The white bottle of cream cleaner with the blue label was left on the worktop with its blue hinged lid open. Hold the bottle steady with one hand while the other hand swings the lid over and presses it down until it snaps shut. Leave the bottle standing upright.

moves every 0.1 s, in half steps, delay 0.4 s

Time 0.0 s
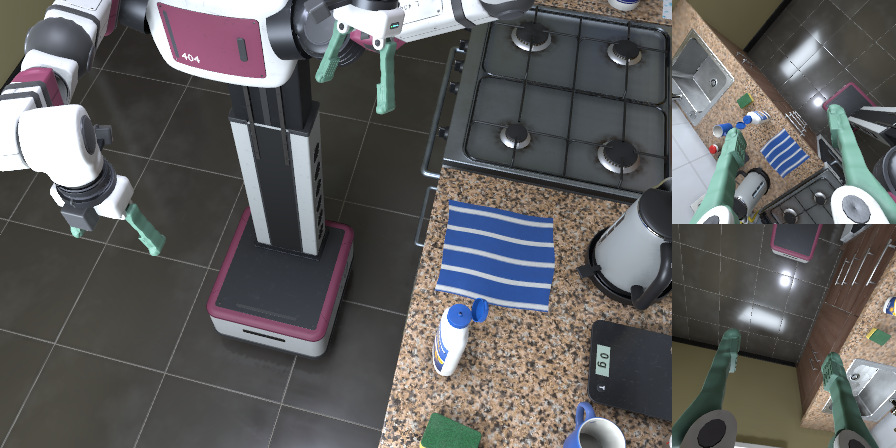C559 R423696365500600500597500474100e404660418 L505674409483590460428516567100e561658446

hold
R501504498
R502520487497506496500e493520492
R504544473494514490500
R507566463492520485500
R509578460492522480500
R511576465493522479500
R511560478495520482500
R507536490496514489500
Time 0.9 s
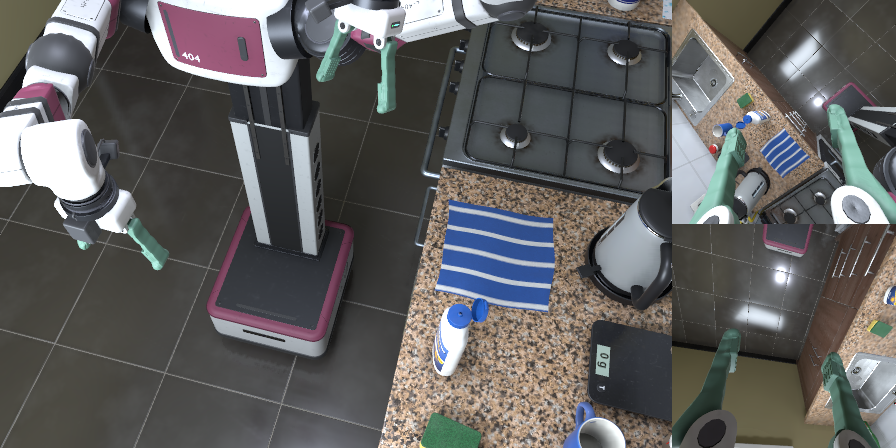C559 R424702361504600497594495467100e402665416 L505674409483590460428516567100e561659445

R504512497
hold
hold
R500500500
hold
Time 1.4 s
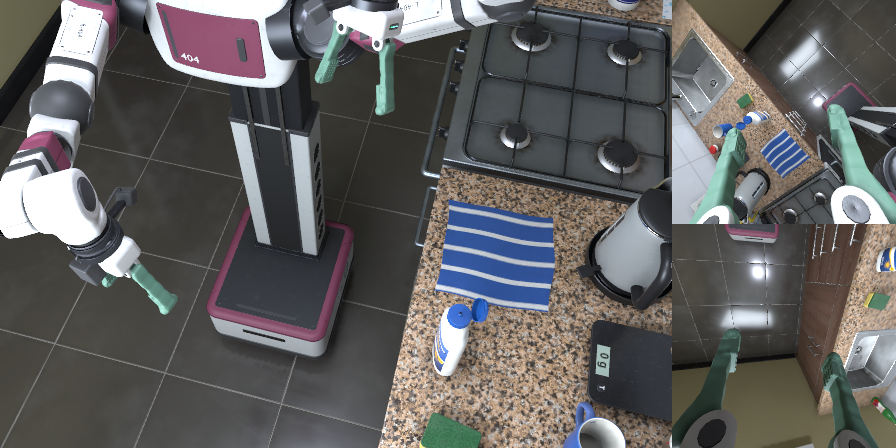C559 R426718354518598491586480452100e398683413 L504674409483590460428516567100e561659445

L496502500502500501500
L488506496504502506500
L479512494505502512500
L468518489510502516500
L456524485515502523500
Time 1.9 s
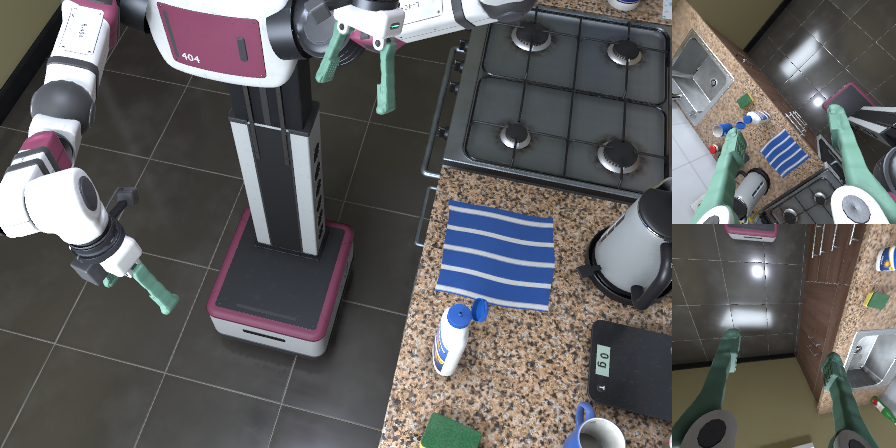C559 R426718354518598490586480453100e398684413 L504674409483590460428516567100e561659445

L444526486519502529500
L437530487524502537500
L433530487528498543500
L429528485533492550500
L427526484540486555500e507558468
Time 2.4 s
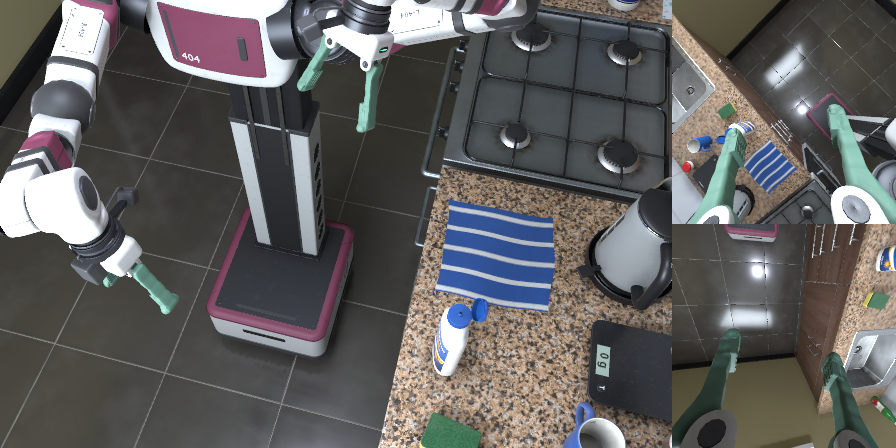C559 R426718354518598490586480453100e398684413 L496679406468590469428498569100e561661442

L429520481544480560500e508560479
L439514474550472561500e510570485
L451512464556464563500e512576493
L464514451559456565500
L485518437565448563500
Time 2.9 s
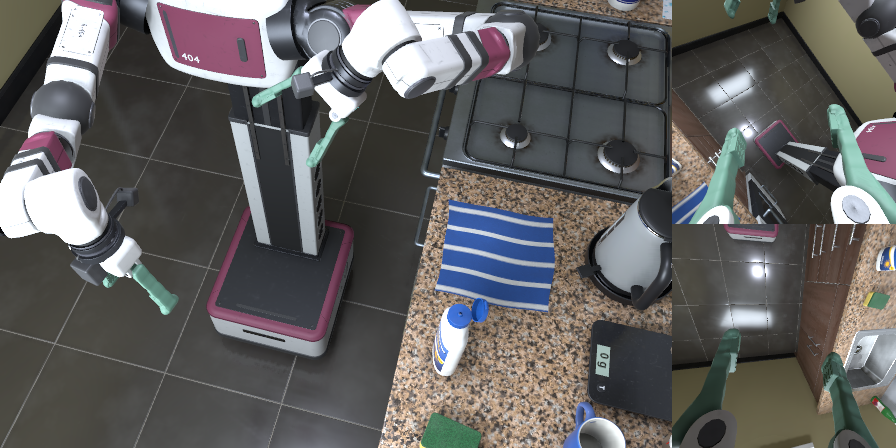C559 R426718354518598490586480453100e398684413 L477688402432573492436446555100e562672433

L509528424568440561500
L533544416568434556500
L558562415570430552500
L581582422570426548500
L600602433568424543500
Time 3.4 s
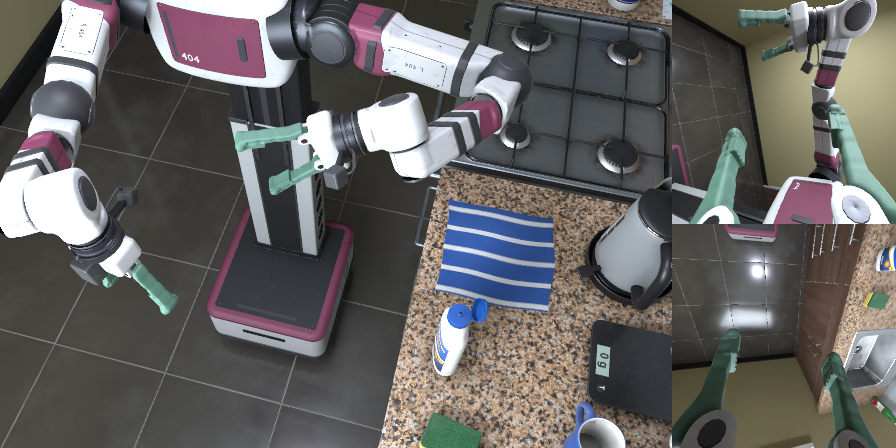C559 R426718354518598490586480453100e398684413 L469692390405527486474404491100e565693433

L614618454566422537500
L623628476563424531500
L627634500559426525500
L626630525556430521500
L619622543552434517500
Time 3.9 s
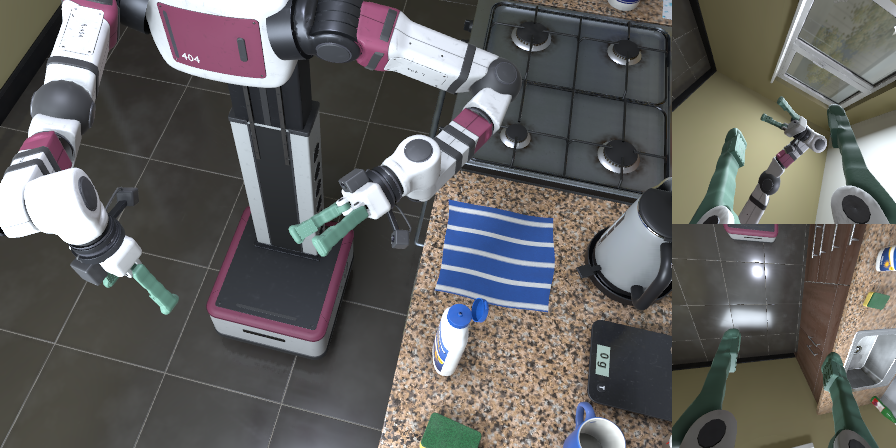C559 R426718354518598490586480453100e398684413 L489714369424510436542433439100e567712450

L608608556546440511500
L593592564539448506500
L578576563533456505500
L561558557527466504500
L545542545519474503500
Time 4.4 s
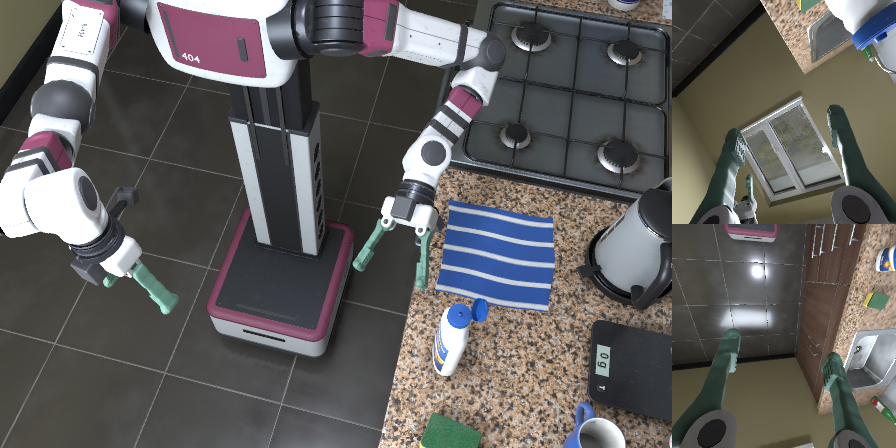C559 R426718354518598490586480453100e398684413 L522748374471539413588476460100e566719474

L528524529512484499500
L513510515507492499500
hold
hold
R500500500500500500460 L501502498
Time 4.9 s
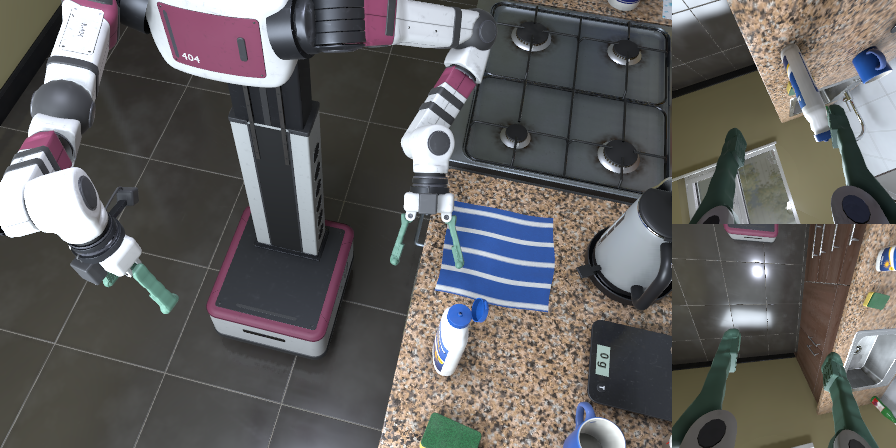C559 R426718354518598490586480453100e398684413 L539765389497559419598487487100e563718487

R500500500500500500460 L509506491503498504500
R500500500500500500460 L520510483505496507500
L534518468507494512500
R500500500500500500460 L544526452510490516500
R500500500500500500460 L536522440509492513500
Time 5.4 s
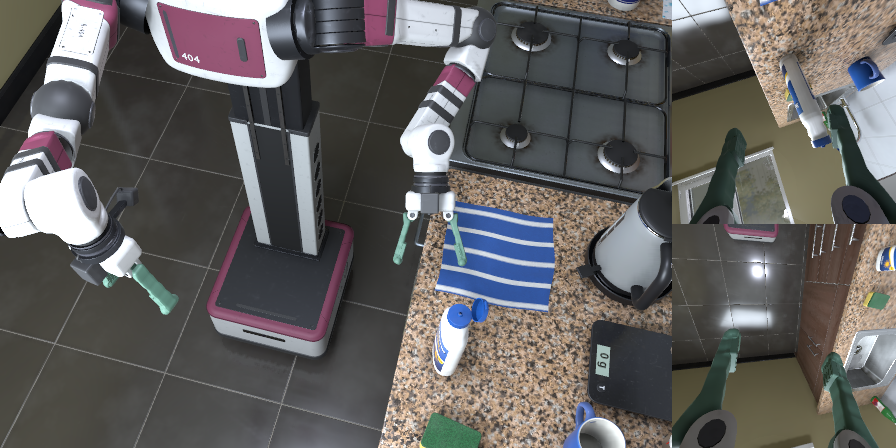C559 R426718354518598490586480453100e398684413 L540766390499561421599487489100e563717488

R500500500500500500460 L520516432505494507500
R498500499500500500460 L507510432
R497500501500500500460 L497506438
R499500502500500500460 L494504445
R499500502500500500460 L494502453500500500500
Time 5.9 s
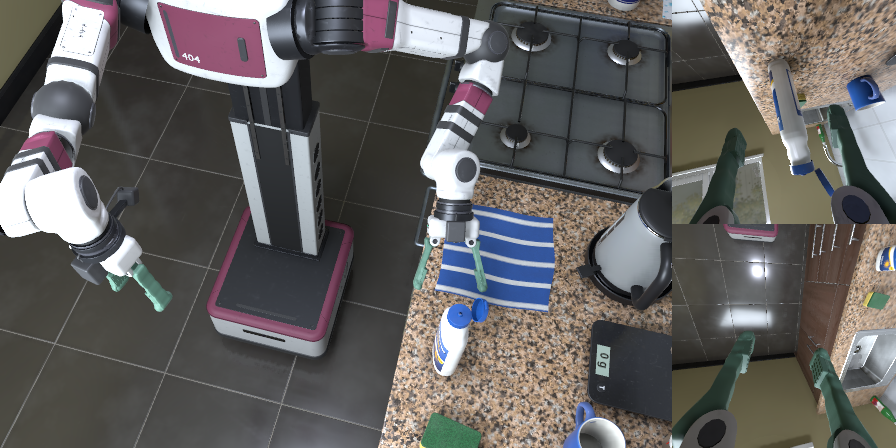C559 R427718354518598490586480453066e397684413 L550771377497566425600499495100e567715476

R500500500500500500465 L497502465
L499502479
L500500491
hold
L499498502
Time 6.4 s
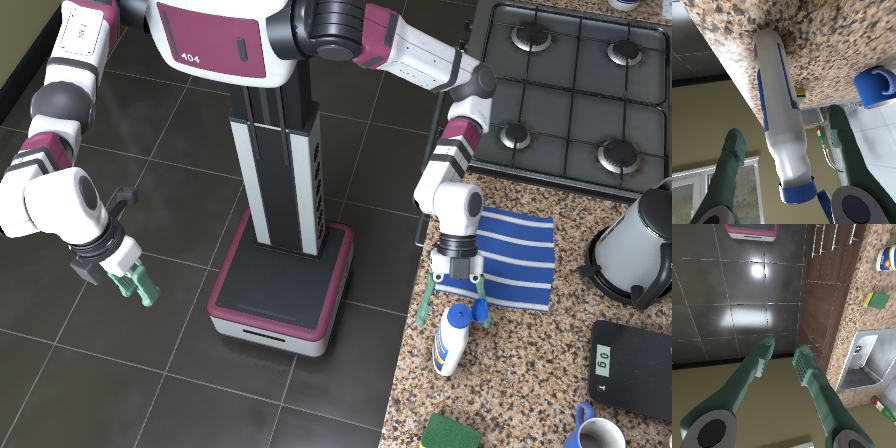C559 R426718354518598490586480453021e397684413 L549773362497567426600500496100e562728464

hold
L500500500500500500460
L500500500500500500460
L500500500500500500460
hold
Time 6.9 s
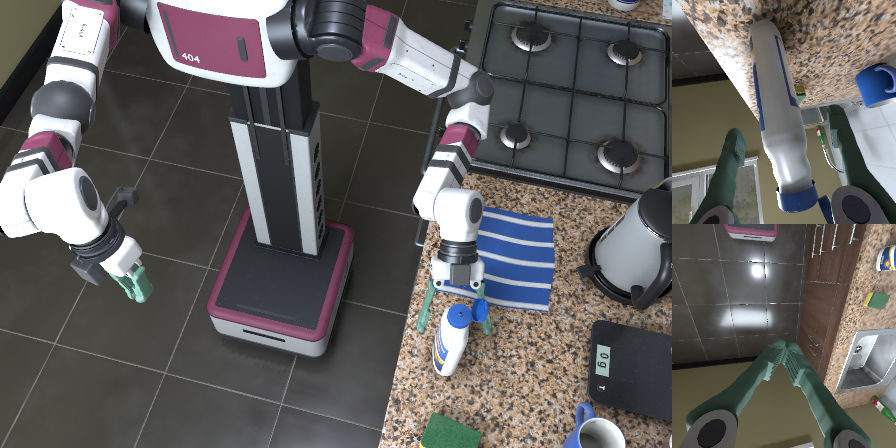C559 R426718354518598490586480453000e398684413 L549773360497567426600500496100e561730461

L499500502500500500460
L499498502500500500460
L500498500500500500460
L500500500500500500460
L500500500500500500460
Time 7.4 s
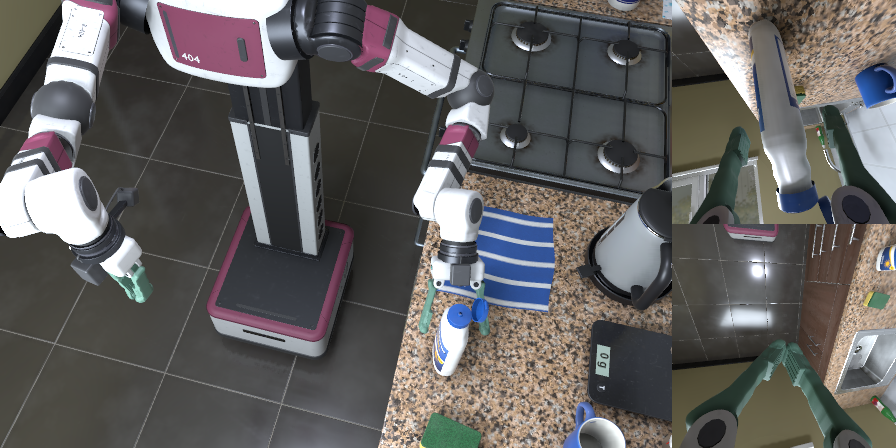C559 R426718354518598490586480453000e398684413 L549773360497567426600500496086e561730461

L500500500500500500460
L500500500500500500460
L500500500500500500490
L500500500500500500490
L500500500500500500490
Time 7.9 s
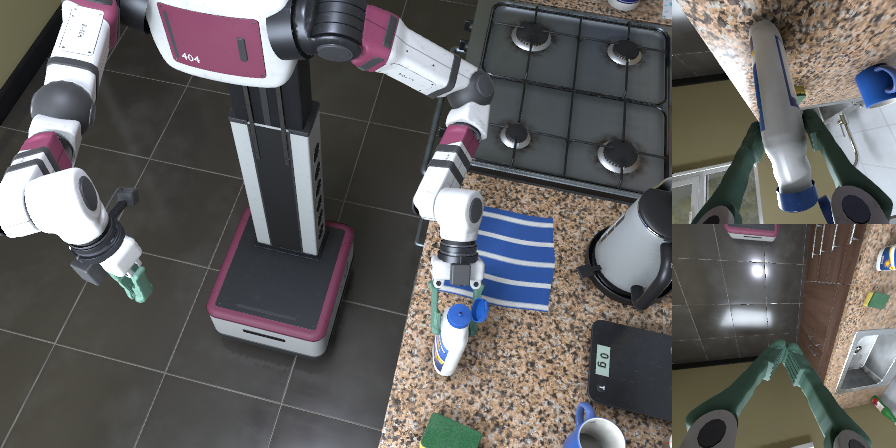C559 R426718354518598490586480453000e397684413 L549773360497567426600500496045e561730462

hold
hold
hold
hold
R502502501501502498500 L497494501500502500500
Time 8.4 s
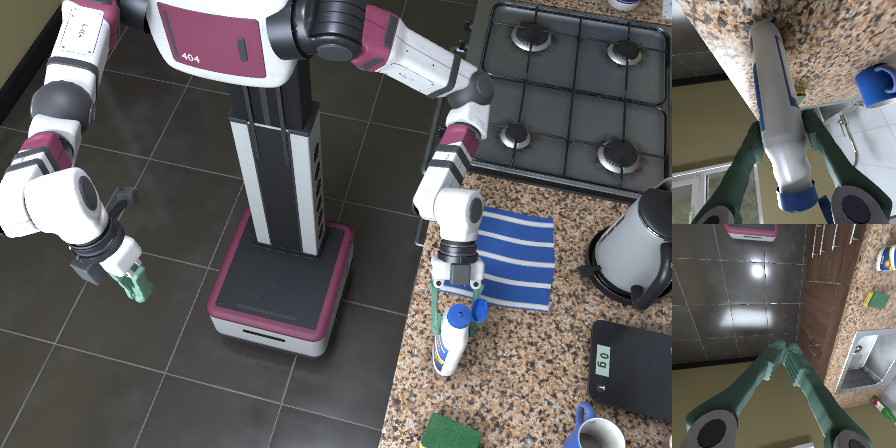C559 R426718354518598490586480453000e397684413 L549773360497567426600500496044e561730461

R504506502502504496500 L495486502
R508512502505510494500 L486472502500504500500
R509516504506514492500 L473462505500508500500
R510520507508518488500 L454458511498516499500
R512526508509522487500 L438464516498522499500
R513528509512524486500 L420476516497528501500
R515530510512524486500 L407488516497532501500
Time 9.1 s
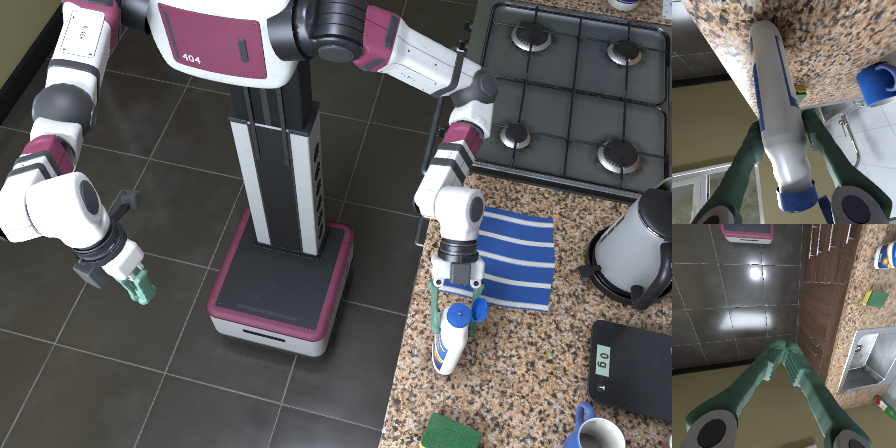C559 R428720354520598491583479449000e398685413 L548771360496567426600500494044e562727461

R516528508512524486500 L402494518499534502500
R516528508512524486500 L398496521500536500500
R515526510513524487500 L397498523498536499500
R515526510513522487500 L397498523497536501500
R515524510513522487500 L397500523499536502500
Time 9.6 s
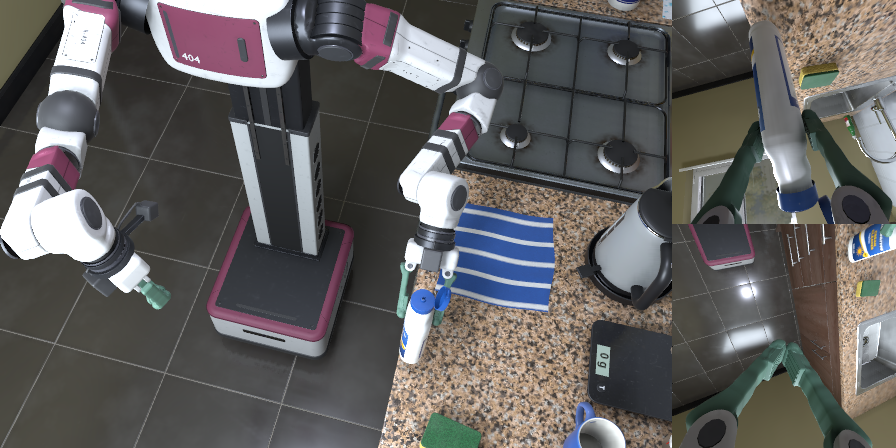C559 R432727355530595496568476431000e397690413 L530764363480567429596500473044e563726461

R516524508513524487500 L398502521499536502500
R514524507513524487500 L398506521499536502500
R516526508513524487500 L400510522499536502500
R516526508513524487500 L403518521499534502500
R516524508513522487500 L407528521499534502500
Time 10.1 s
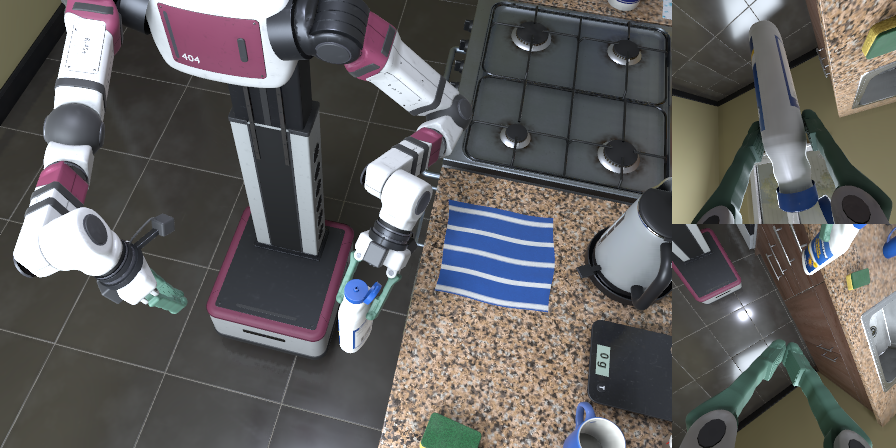C559 R437734357541591500548478415000e397698414 L503765369459568439582499443044e550743458

R514522507513522487500 L409538522501532503500
R517522506513524487500 L413546522501532503500
R517522506513524487500 L415550523499532502500
R517522506513522487500 L418550522500530500500
R513520504512518490500 L426542519500526500500
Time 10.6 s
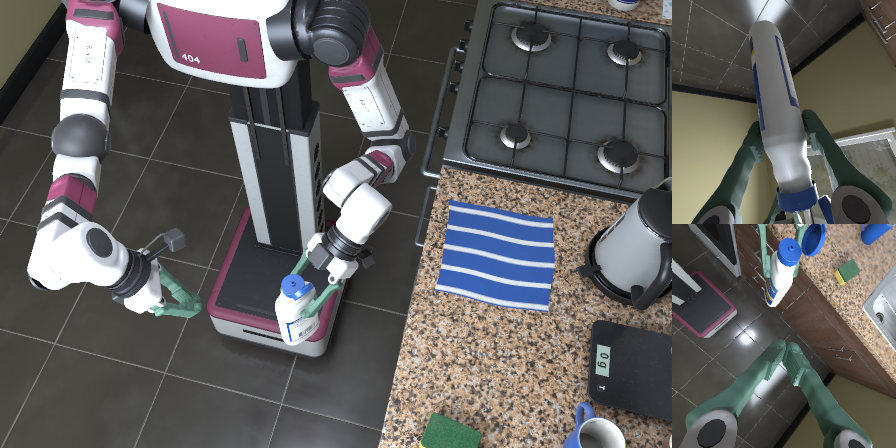C559 R441742359552585501525486404000e397706415 L477771374441567456559499420044e523760453

R509514504509514491500 L441534515500522500500
R507508504505510494500 L461522512500516500500
R504506504504506497500 L478512509499508502500
L491502505499504502500
L500498504
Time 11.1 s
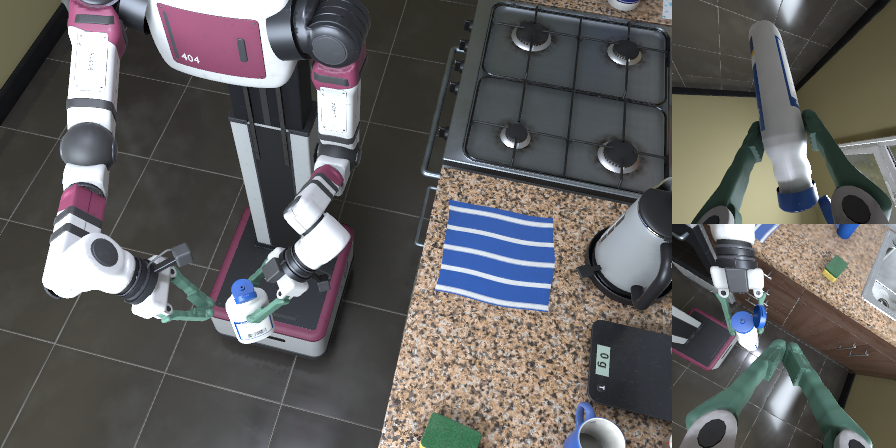C559 R446748360562579499503497400000e397713418 L454785379431567474534500406044e498764452

hold
hold
hold
hold
R501498503
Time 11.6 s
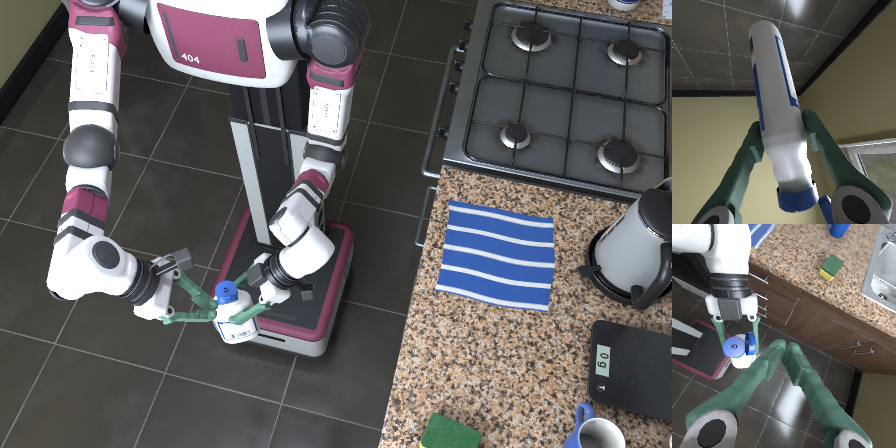C559 R447749360564577499498500400000e397716418 L447789380428567480526500403044e492763452

R500498504
R500498504
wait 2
R507508504
R515520505
R525534508
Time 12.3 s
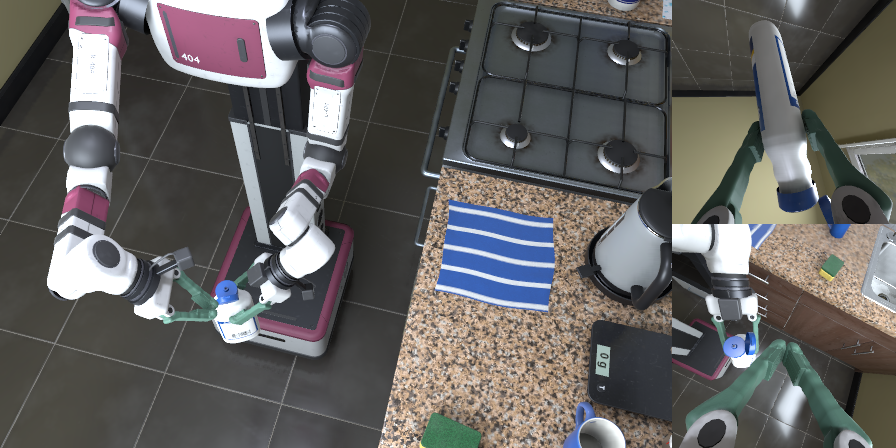C559 R447749360564577499498500400000e397716419 L447789380428567480526500404044e492763452

R530542511
R528538516
R519530520
R504516529
R492504538
R489498541
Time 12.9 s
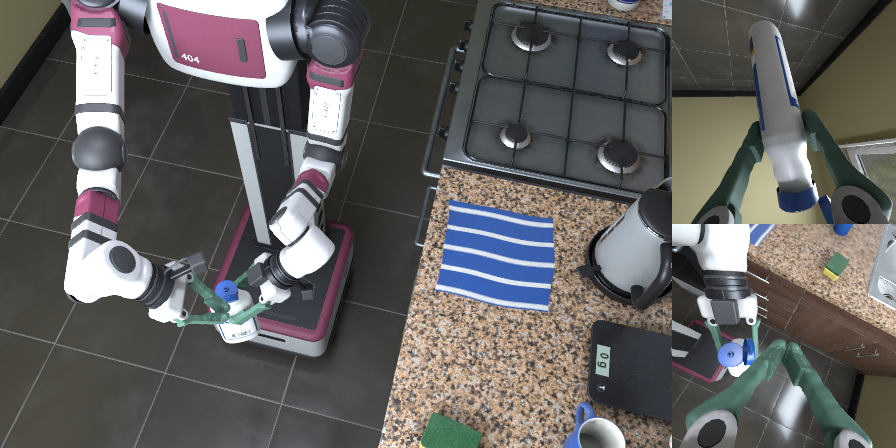C559 R451756361564577499498500400000e400719420 L447789380428567480526500404044e492763452

R489500541
R490506542
R490510542
R491514540
R491518536
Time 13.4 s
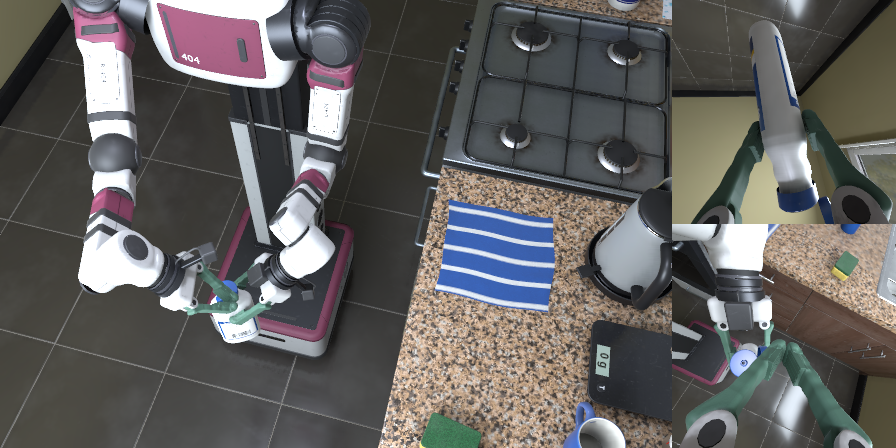C559 R452760369564577498497499400000e401731427 L447790380429567481526500403044e492763452

R492520530
R494522526
R496524516
R498524508
R498524504
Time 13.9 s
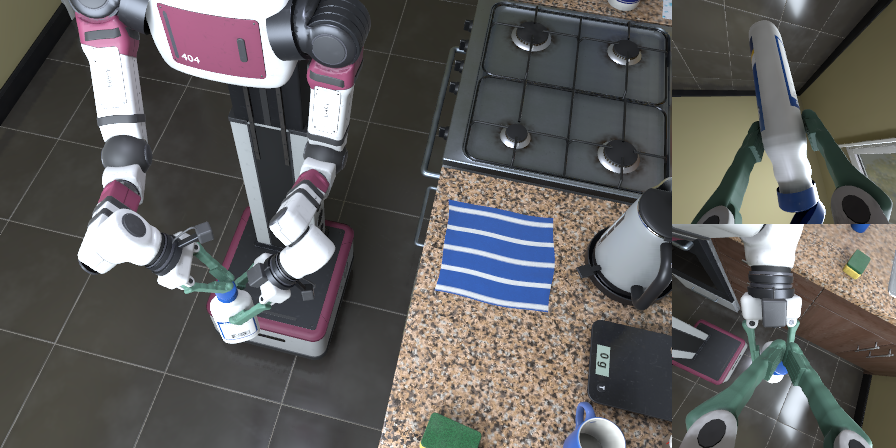C559 R450763379564577498497500400000e402741435 L447789380428567480526500403044e492763452

R499524502
hold
hold
R500516504
hold
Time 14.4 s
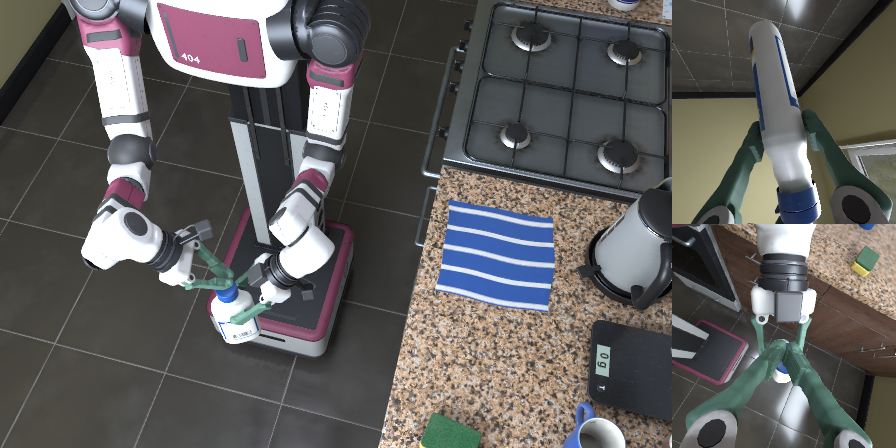C559 R449767383564576498498499400000e402745440 L447791380429568480526500404044e492763452

R500516504
R501512503
R501504503
R498492504
R495478502 L505488503
R484466496 L517488502502494501500
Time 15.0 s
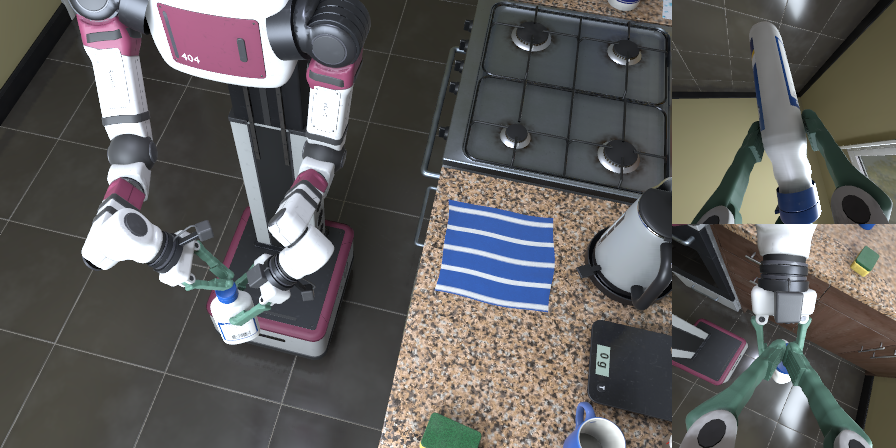C559 R449768383564576498498499400000e402745440 L447791380429568480526499404044e492763452

R471456490 L531484500503490499500
R458456486 L552470494501484498500
R446458482 L571454488500476500500
R446462482 L583446485499470502500
R451464482 L588442484500468500500
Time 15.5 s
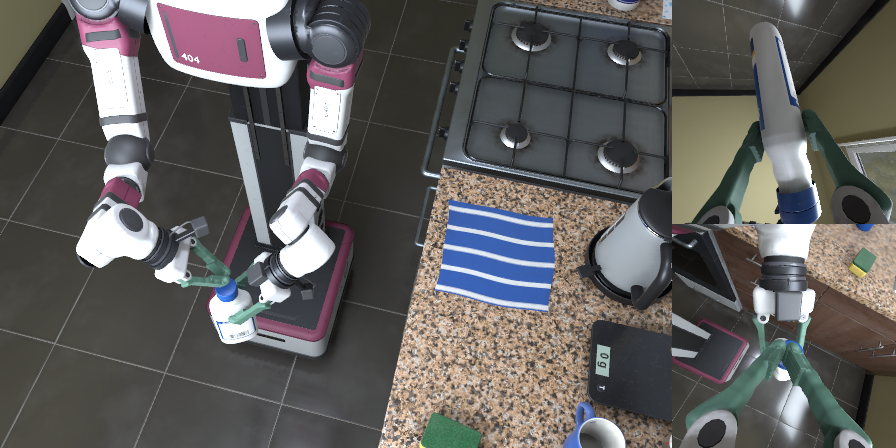C559 R447763382564577498498500400000e401744437 L448788380428566479528500404044e493764452

R465474489 L589442482500468500500
R479484494 L589444482498468499500
L593454484498468499500
L596466483499466502500
L598478482499464502500
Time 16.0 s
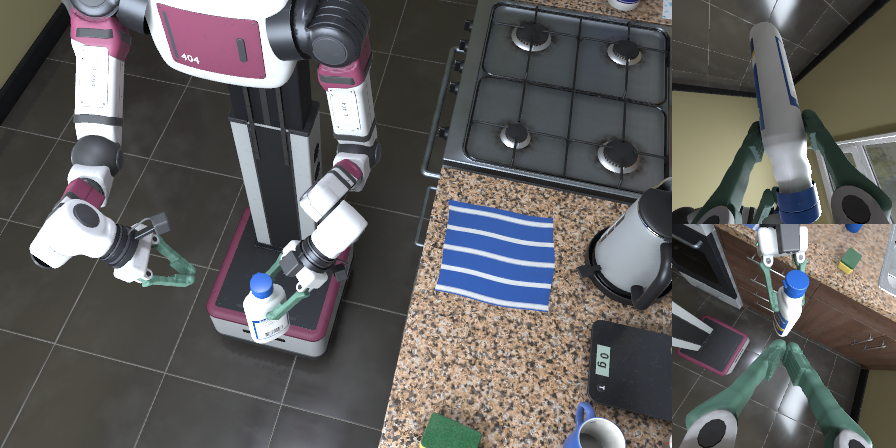C559 R434752377564577499498500400000e389736431 L467776376435567464549501413044e512763453

L601486481498462499500
L603488482499462497500
L603490482499464497500
L601492481498464499500
L603492482498462499500
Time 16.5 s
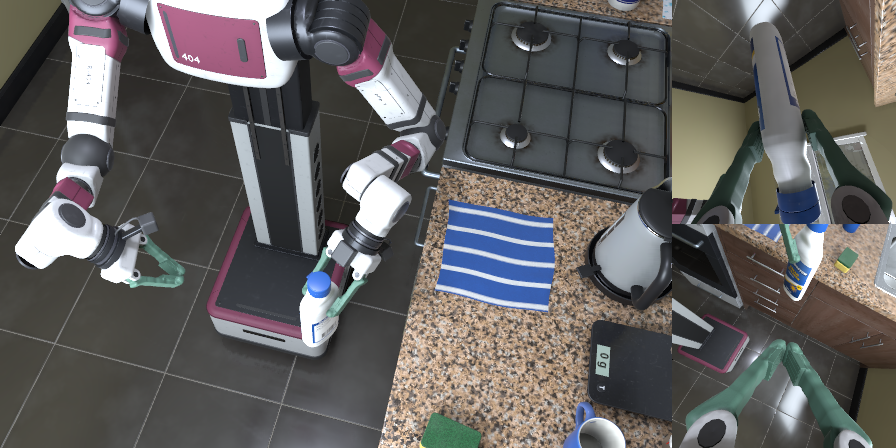C559 R431750376564577499498500400000e387734430 L493766371449567446574501433044e543749455

L605494483501462498500
L603498482501464498500
L597500484498464499500
L588504485498468499500
R496498503 L565512490499476497500
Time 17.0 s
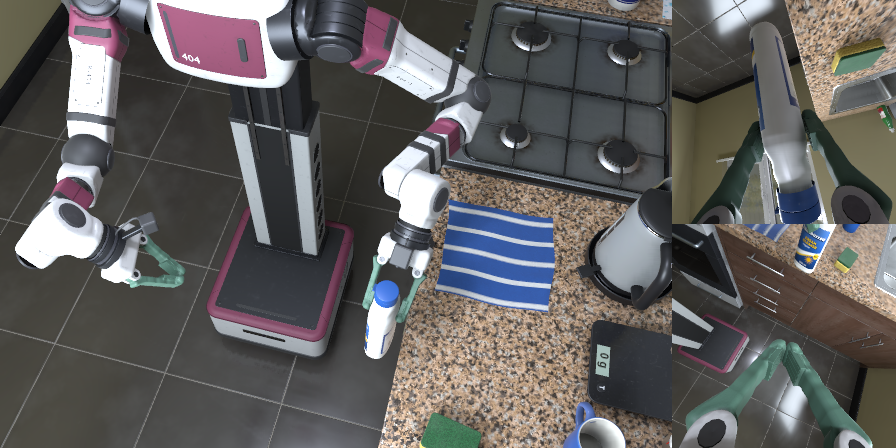C559 R431750376564577499498500400000e387734430 L521764365471567431592501462044e561730460

L542522496499484497500
L523528498499490497500
L513528500500494500500
L506520501500496500500
L504510502
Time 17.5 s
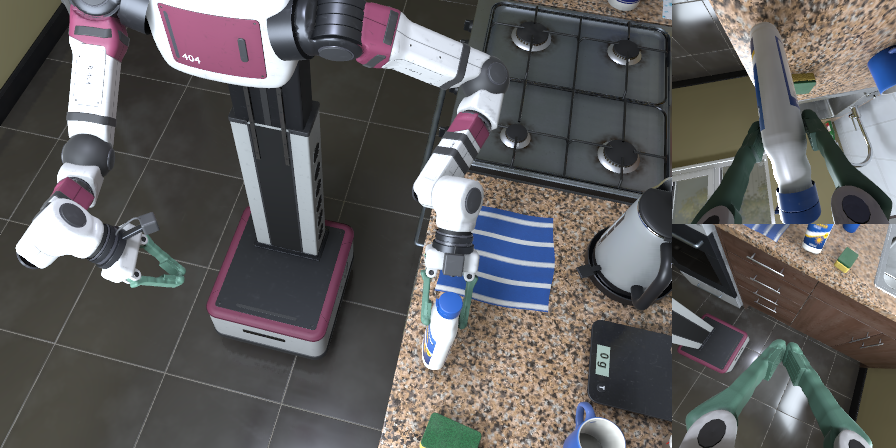C559 R431750376564577499498500400000e386734430 L545766361492567426599501490044e565721461

L501502503
hold
hold
hold
hold
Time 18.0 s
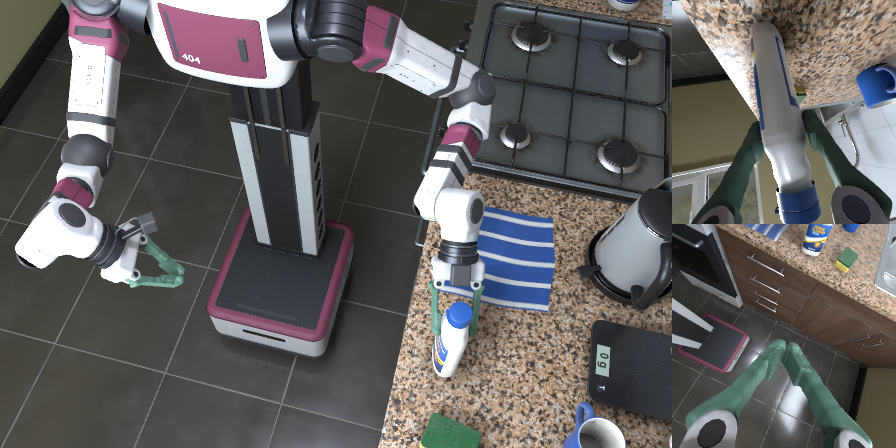C559 R431750376564577499498500400000e386734430 L549773360496567426600500495044e561729461

hold
hold
R502500501
hold
R500500500
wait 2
R499498502500500500540 L499502502500500500540
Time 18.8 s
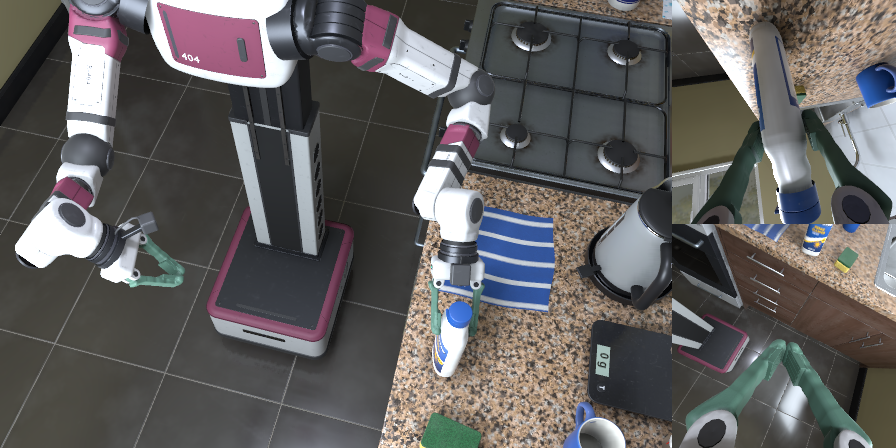C559 R431750376564577499498500400000e387734430 L549773360496567426600500495044e561730461

R499498502500500500540 L499502502500500500540
R502500501500500500540 L502502501500500500540
R500500500500500500540 L502502501502500501540
R500500500500500500540 L502502501502500501540
R500500500500500500540 L500500500500500500540
R500500500500500500540 L498498499500500500540
R500500500500500500540 L498498499500500500536
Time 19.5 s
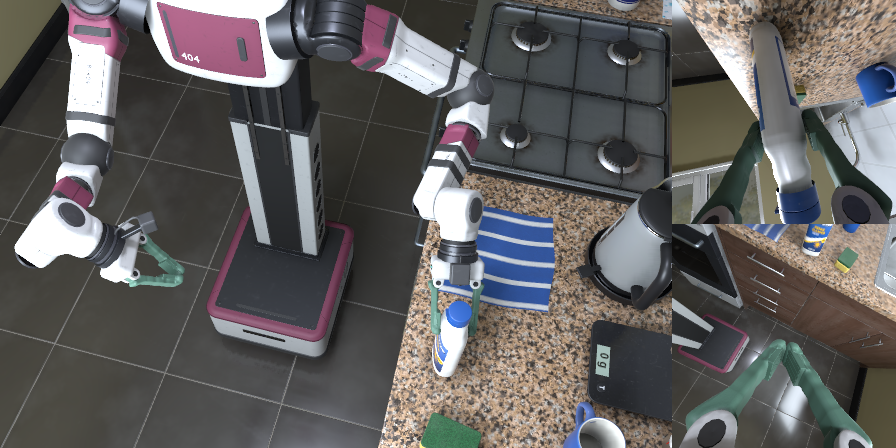C559 R431750376564577499498500400000e387734430 L549773360496566425600500495044e561730462

R500500500500500500540
R500500500500500500540
R500498500500500500540
R500498500500500500540
R499500502500500500534 L499500502
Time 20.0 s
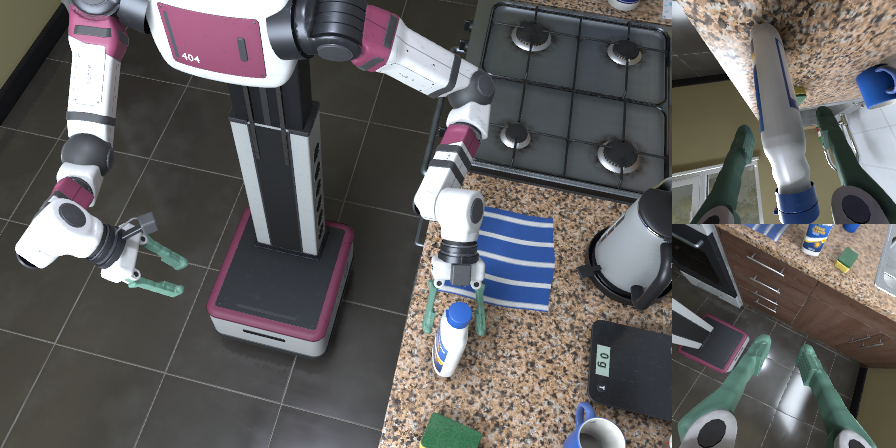C559 R431750376564577499498500400039e387734430 L549773360496567426600500495081e561730461

R499500502
hold
hold
hold
hold
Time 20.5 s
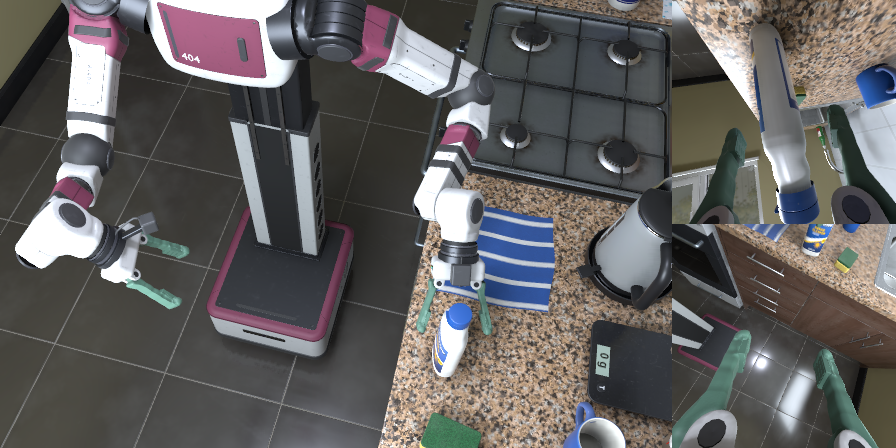C559 R431750376564577499498500400084e387734430 L549773360496567426600500495100e561730461

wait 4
R500500500
hold
L501498507
L501498516
L502498532
L502496550500498500500
L502494563500494500500
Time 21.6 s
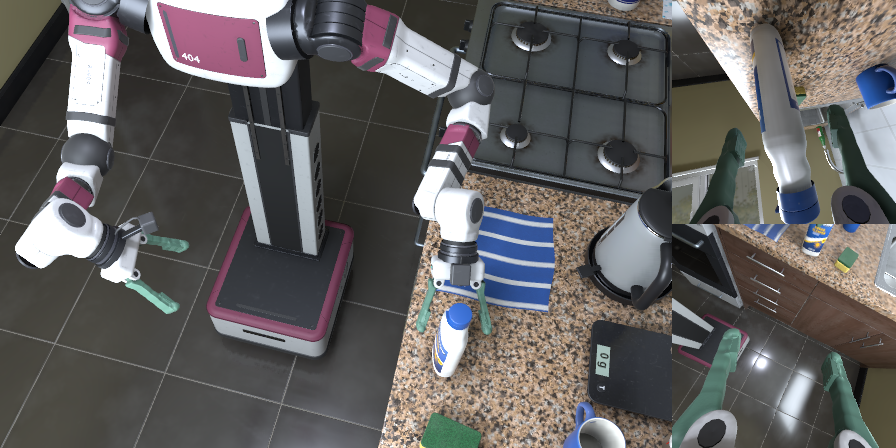C559 R431750376564577499498500400100e387734430 L549773360496567426600500495100e561730461

L505494572500488500500
L506492574500482500500
L505492572498478499500
L504492560498478499500
L503494539500484500500
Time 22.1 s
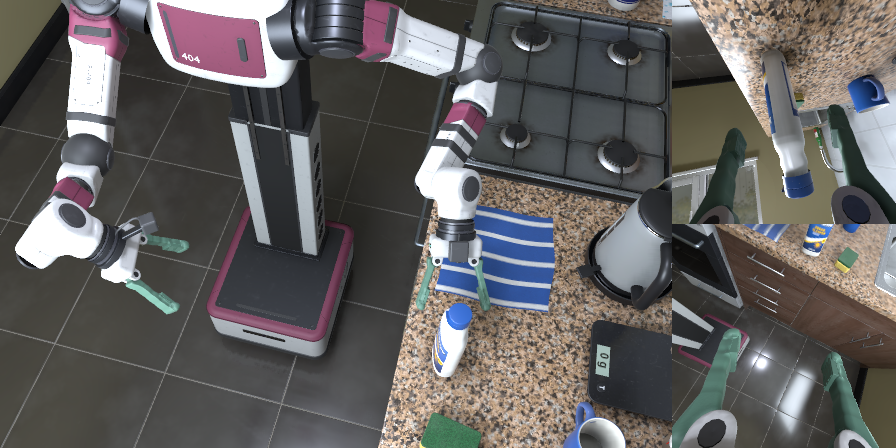C559 R431750376564577499498500400100e387734430 L550772373499567426600500499100e564723470

L503498521
L503500508500498500500
hold
hold
hold
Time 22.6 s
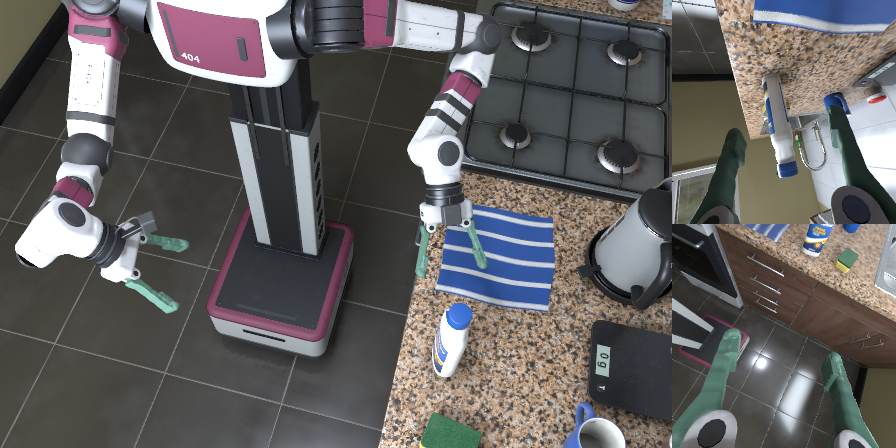C559 R431750376564577499498500400100e387734430 L551770388512567426599500516100e565717483

hold
hold
hold
hold
hold
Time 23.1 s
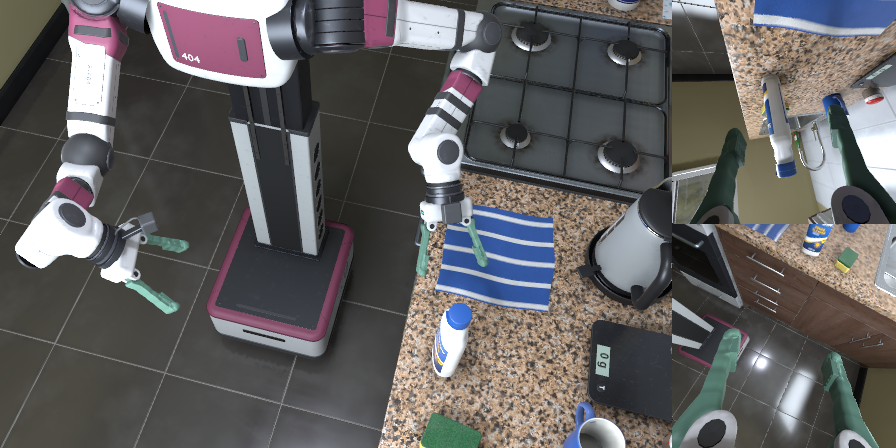C559 R431750376564577499498500400100e387734430 L551770389512567426599500516100e565716484

hold
hold
hold
hold
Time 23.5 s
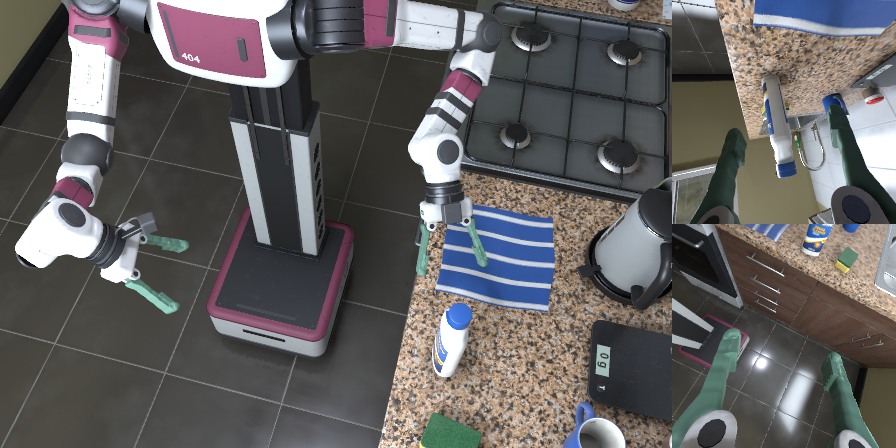C559 R431750376564577499498500400100e387734430 L551770389512567426599500516100e565716484

L500500500
done
